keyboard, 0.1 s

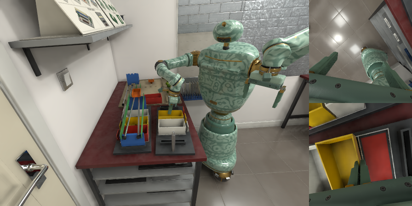R 64 525 783, -21 98 -6, 3 6 100, 2. L 448 343 572, -1 100 0, -62 0 78, 110. Base. Camera 592, -3 50 87, 100 6 0

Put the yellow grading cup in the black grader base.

R> d2 f1 w2 x2
